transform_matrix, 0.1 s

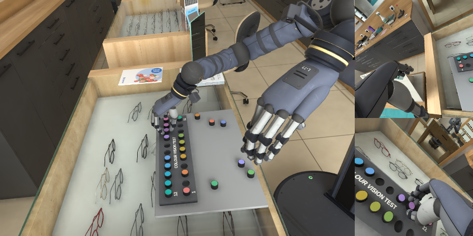R 635 -327 838, 2 -1 -100, 96 -28 2, 16, tips 15 31 124, 24 63 125, 7 61 126, -9 41 61, -22 40 55. L 601 112 1116, 0 0 -100, -100 0 0, 96, tips 15 12 123, 21 -106 124, 4 -106 125, -13 -107 122, -28 -104 102. Base. Camera 886 356 1435, -32 -73 -61, -88 46 -9
right matrix: 0.283 0.959 0.017 0.635 0.959 -0.283 -0.008 -0.327 -0.003 0.019 -1.000 0.838; gripper: 0.016; thumb: 0.015 0.031 0.124; index: 0.024 0.063 0.125; middle: 0.007 0.061 0.126; ring: -0.009 0.041 0.061; little: -0.022 0.040 0.055
left matrix: 0.001 -1.000 -0.002 0.601 -1.000 -0.001 0.000 0.112 0.000 0.002 -1.000 1.116; gripper: 0.096; thumb: 0.015 0.012 0.123; index: 0.021 -0.106 0.124; middle: 0.004 -0.106 0.125; ring: -0.013 -0.107 0.122; little: -0.028 -0.104 0.102
base: 0.000 0.000 0.000

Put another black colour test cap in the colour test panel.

right matrix: 0.283 0.959 0.018 0.635 0.959 -0.283 -0.008 -0.327 -0.002 0.019 -1.000 0.840; gripper: 0.022; thumb: 0.015 0.028 0.124; index: 0.024 0.067 0.125; middle: 0.007 0.065 0.126; little: -0.022 0.040 0.056
left matrix: 0.001 -1.000 -0.001 0.600 -1.000 -0.001 0.000 0.112 0.000 0.001 -1.000 1.116
